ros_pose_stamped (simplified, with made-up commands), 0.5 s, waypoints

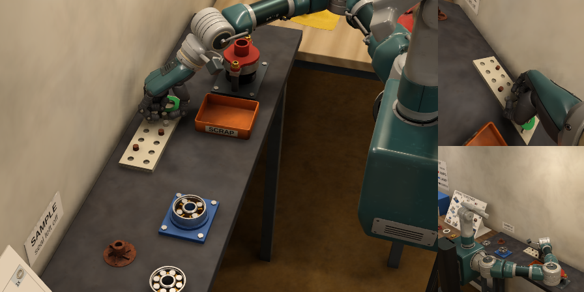R 553 -142 24, -1 12 -99, 86 51 5, 10, tips 18 29 106, 18 65 108, 6 43 74, -10 40 66, -21 39 59. Camera 81 957 1025, 22 -71 -67, -95 -31 1
pose: {position: {x: 0.5527, y: -0.1424, z: 0.0239}, orientation: {x: -0.491, y: -0.869, z: -0.048, w: 0.033}}
gripper: {position: 0.0096}
thumb: {thumb_x: 0.0175, thumb_y: 0.0294, thumb_z: 0.1063}
index: {index_x: 0.0176, index_y: 0.0647, index_z: 0.1077}
middle: {middle_x: 0.0064, middle_y: 0.0433, middle_z: 0.0742}
ring: {ring_x: -0.0103, ring_y: 0.0403, ring_z: 0.0658}
little: {little_x: -0.0210, little_y: 0.0392, little_z: 0.0593}

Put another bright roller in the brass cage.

pose: {position: {x: 0.5515, y: -0.1417, z: 0.0084}, orientation: {x: -0.491, y: -0.869, z: -0.048, w: 0.033}}
thumb: {thumb_x: 0.0176, thumb_y: 0.0297, thumb_z: 0.1065}
index: {index_x: 0.0176, index_y: 0.0631, index_z: 0.1077}
middle: {middle_x: 0.0064, middle_y: 0.0434, middle_z: 0.0744}
ring: {ring_x: -0.0103, ring_y: 0.0403, ring_z: 0.0656}
little: {little_x: -0.0213, little_y: 0.0391, little_z: 0.0591}
